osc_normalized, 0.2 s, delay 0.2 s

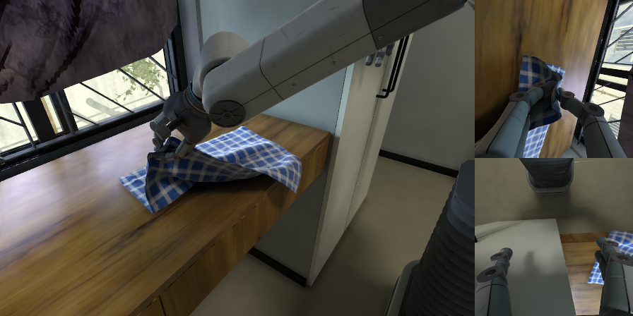R 490 22 1087, 0 0 -100, 0 100 0, 126, tips 0 -75 146, 12 74 147, -12 74 147. L 729 594 977, 64 14 -75, 74 12 66, 0, tips 0 8 146, 12 -3 148, -12 -4 147. Camera 310 869 1250, 54 -66 -53, -78 -62 -2

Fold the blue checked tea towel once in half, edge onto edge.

[0.000, 0.000, 0.000, 0.000, 0.000, 0.000, -1.00, 0.000, 0.000, 0.000, 0.000, 0.000, 0.000, 0.000, 0.000, 0.000, 0.173, -0.001, -0.186, -0.035, 0.018, 0.123, 1.00, 0.000, 0.000, 0.000, 0.000, 0.000, 0.000, 0.000, 0.000, 0.000]
